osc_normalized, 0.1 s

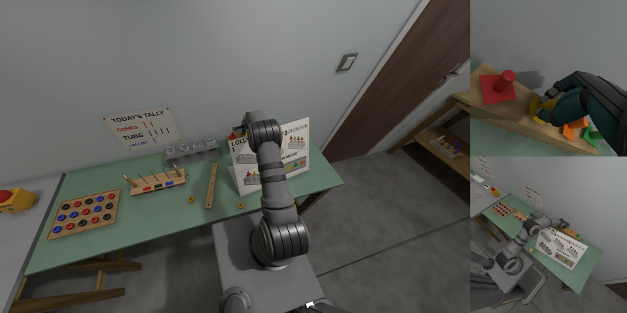R 658 -89 90, 0 0 -100, 98 -19 0, 10, tips 13 29 103, 18 50 104, 3 52 105. Base. Camera 12 140 757, 58 -16 -80, -26 -97 0

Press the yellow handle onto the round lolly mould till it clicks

[0.001, 0.001, 0.048, 0.000, 0.000, 0.000, 1.00, 0.000, 0.000, 0.000, 0.000, 0.000, 0.000, 0.000, 0.000, 0.000, 0.000, 0.000, 0.000]
